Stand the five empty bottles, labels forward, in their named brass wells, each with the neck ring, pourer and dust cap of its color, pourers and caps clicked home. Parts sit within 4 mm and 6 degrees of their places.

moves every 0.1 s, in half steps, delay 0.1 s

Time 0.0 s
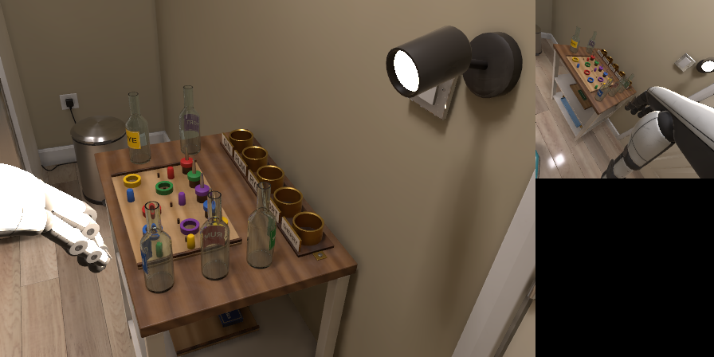C534 R433599339500600499567500574136t521485675i530648677m506649678r482650673l460647646e324511354

hold
B502502498
B508508492
R499498501 B516516484
B524523476
B531529469
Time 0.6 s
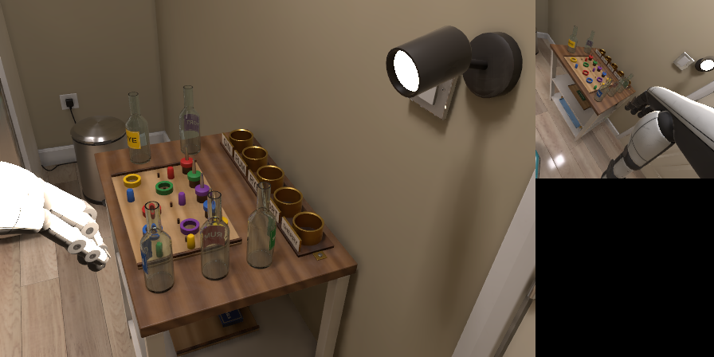C534 R432599342500600500570500571136t521484675i530648677m506649678r482650673l460647646e324511362

B537534463
B541538459
B545542455
R500500503 B548544452
B548544452
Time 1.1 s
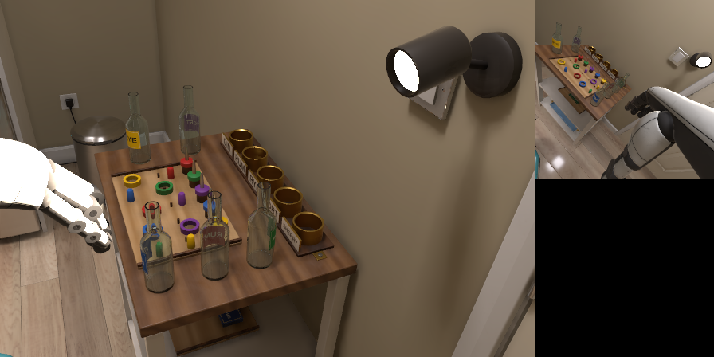C534 R431599354500600500581500559136t521484675i530648677m506649678r482650673l460647646e327511390

B547543452
B546542454
B543540457
B537535462
B531530468
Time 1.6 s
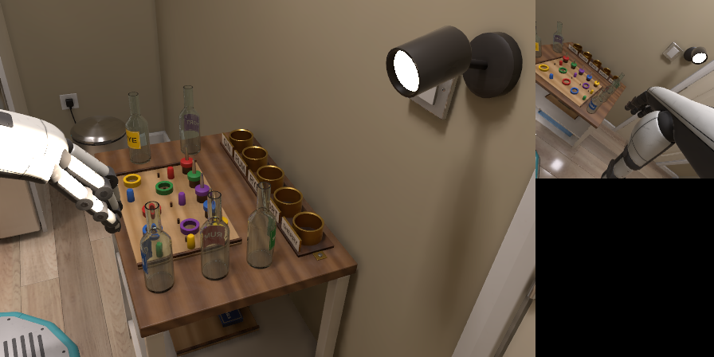C534 R431599366500600499590500545136t521484675i530648677m506649678r482650673l460647646e335511419

B525523475
B518517482
B509509490
hold
hold
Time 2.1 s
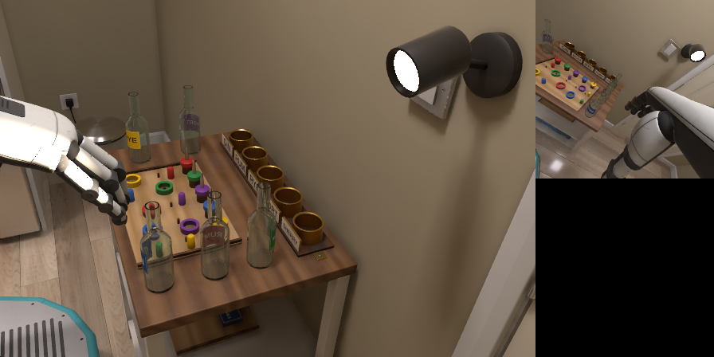C534 R432599370500600499592500539136t521484675i530648677m506649678r482650673l460647646e339511429

hold
hold
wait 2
Ri501500500r500491501l500499501
Ri502500500m502500500r500454496l502475509
Ri503500500m503500500r502415462l507431500
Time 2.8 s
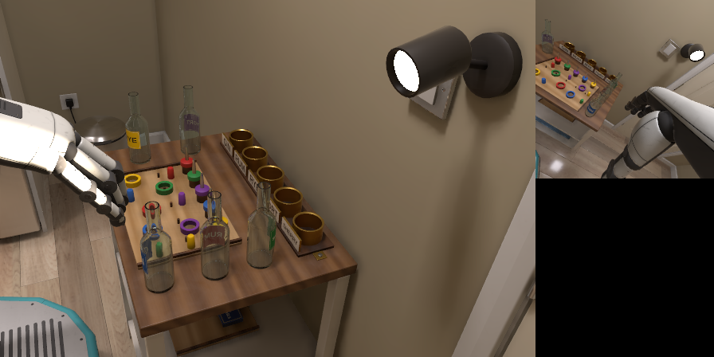C534 R432599370500600499592500539136t521485675i530648677m506649678r482643673l460645647e339511429

Rr503426433l510413463
Rr503463431l507443435
Rr501493462l502482444
Rr501499488l499500474
Rr500500497l501500493
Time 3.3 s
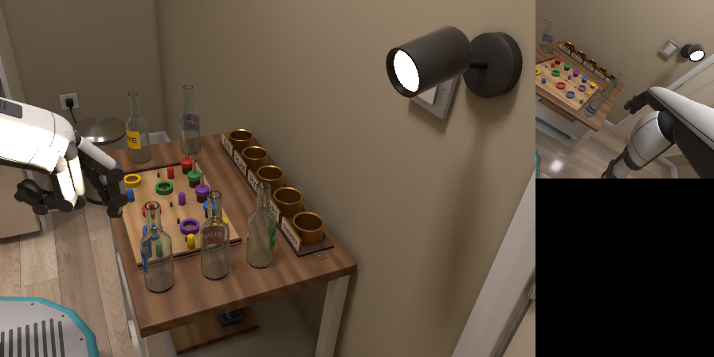C534 R432599370500600499592500539136t521484675i533648677m509649678r485557597l469555589e339511429

R503500506500504500500t500505501i501492501m500495500r500500498l501500497
R508504515500510500500t500510501i501487501m500489500
R514506526500520500500t500512501i500487500m500488500r500500499
R521510536499528499500t500513500i500489500m500488500
R527512544499534499500t500512500i500488500m500488500
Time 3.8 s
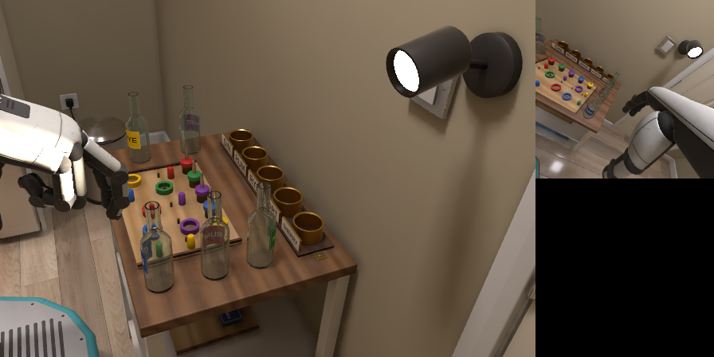C534 R434600374500600500596500529118t522496677i534633678m508637678r486557594l470555585e335510433

R529512546499536499500t500512500i500488500m500488500
R529512546499536499500t500513500i500488500m501488500
R527514547499538499500t500512500i500488500m501488500
R526512543499534499500t500511500i500488500m500488500
R521508533499526499500t500510500i500488500m500488500
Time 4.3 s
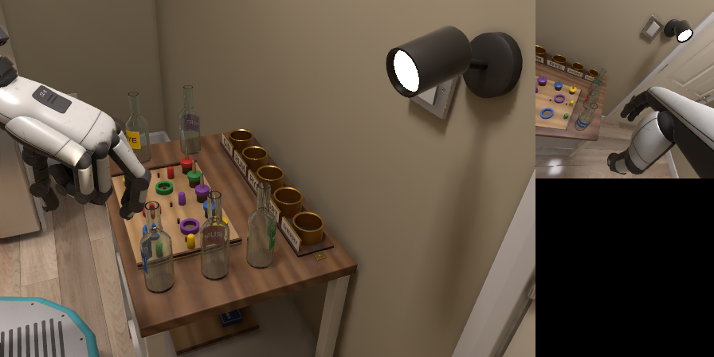C534 R442604386499600500600501495078t522516677i534614678m509617678r486557594l470555585e327511439

R517506526500520497500t500510500i500495500m500488500
R514506524500518497500t500509500i500495500m500495500
R514506524499518499500t500502500i500497500m500495500
R514506524497518500500t500503500
R514506524499518499500m500498500
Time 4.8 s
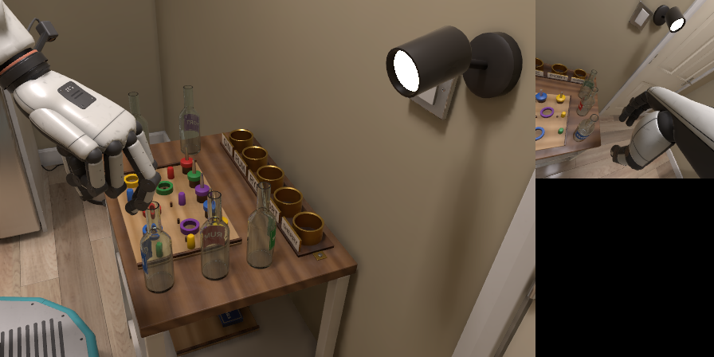C534 R447606393500600499597499475055t522527677i534603678m509604678r486557594l470555585e324511439

R515506522500518500500t501513498i499493499m500494498r500500497l500501497
R515506522500518500500t500501500i500499500m500499500r500500499l501500500
R515506522500518500500t499499500i500501500m500501500r500500501
R514506524500518500500t499495501m500503501
R514506524499518499500
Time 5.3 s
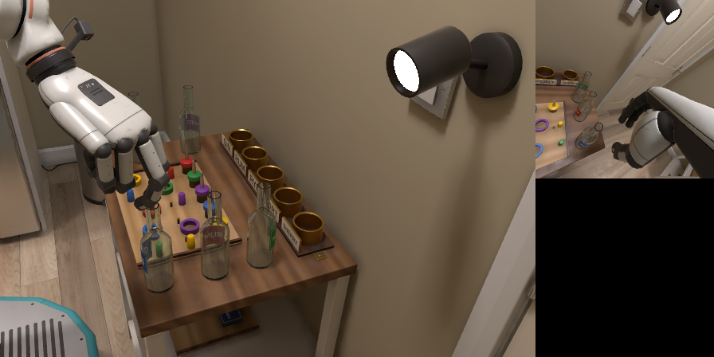C534 R451608399500600499591499459049t521531676i533601678m509602678r486557594l470555584e325511437

R514506524499518499500
R514506521500518500500
R515506519501518499500
R514506521501516499500
R511512518500514500500
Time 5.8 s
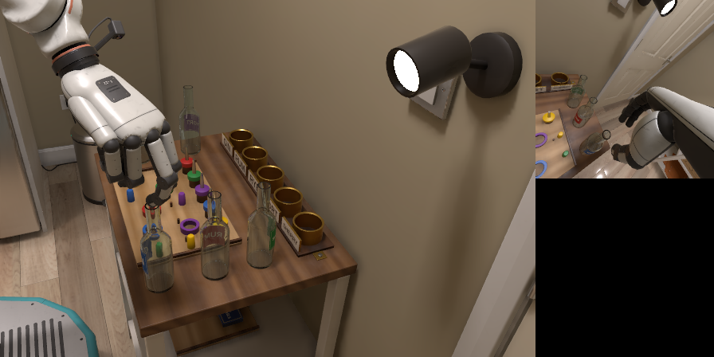C534 R455610405501600499582498443051t521530677i533602678m509603678r486557594l470555585e329510435

R509524514500512500500
R505526510500508500500
R502514504
hold
hold
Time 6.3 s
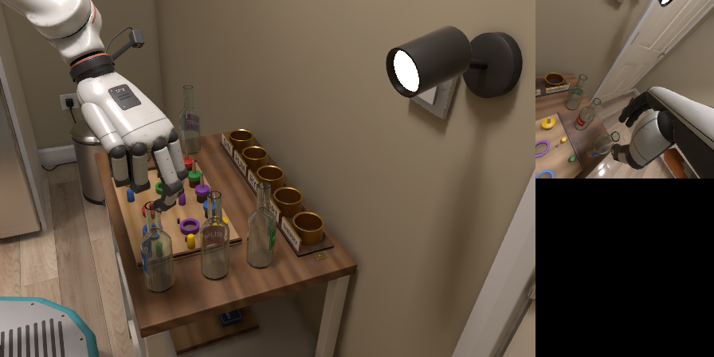C534 R457614408501600499578499437051t521530677i533602678m509603678r486557594l470555585e333510434

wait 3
R499498499
hold
hold
R499510501500508500500t500503500i500498500m500498500
R499524501500514500500t500505500i500499500
R500542500500510500500t501518497i499492499m500492498r500500497l500501497
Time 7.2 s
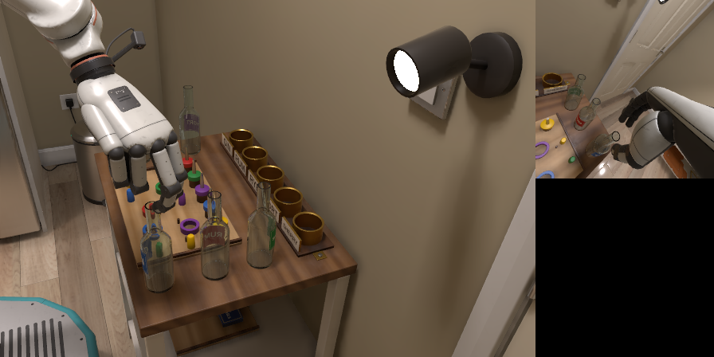C534 R457617408501600499575499433047t521533677i533601678m509601678r486557594l470555585e334510434

R500552500499506499500t500501500i501500500m500499500r500500499l500501500
R500550500499504499500t501511498i500494499m500494499r500500498l500500499
R499540501t499493501i501501500m500501501r500500502l500500502
R499520501500500500500i500501501
R499504499t499492501
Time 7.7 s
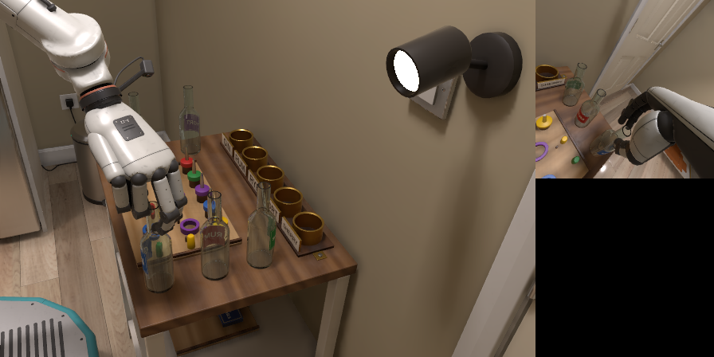C534 R457628408501600499572498431038t521538676i534597678m509597678r486557594l470556585e341511434

hold
hold
Rt501503500i500496499m500498500
Rt501505500i500493499m500495500
Ri500494500
Rt500504500i500496500m500495500
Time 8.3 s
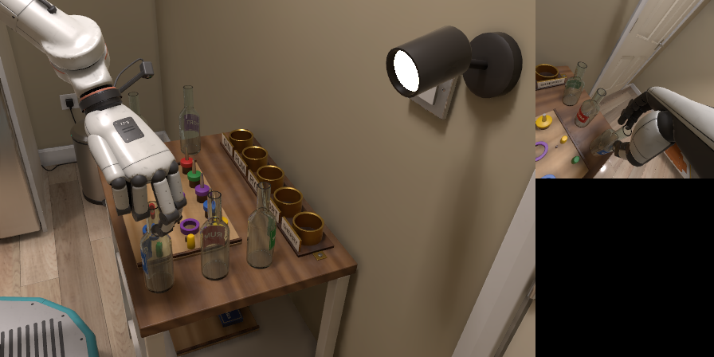C534 R457628408501600499572498431033t522539676i534593678m509594678r486557594l469556585e341511434

Rt500503500i500496500m500495500
Rt500503500i500495500m500495500
Rt500503500m500495500
Rt500504500i500495500m500495500
Ri500495500m500495500
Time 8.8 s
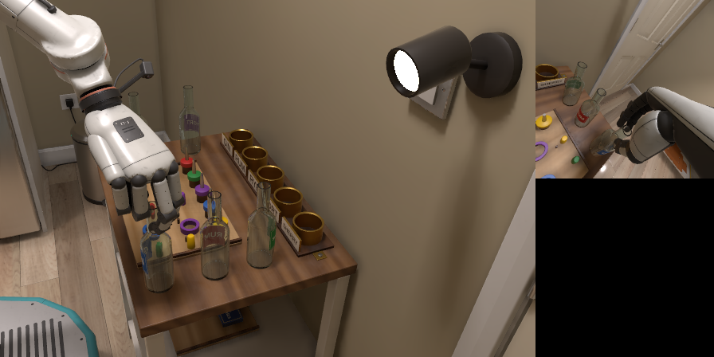C534 R457628408501600499573498431021t522543676i534586678m509586678r486557594l469556585e341511434

Rt500499500i500495500m500495500
Ri499500500m500495500
Ri500501500m500495500
Rm500495500
Rt500505499i500497499m500499499r500500499l501500499
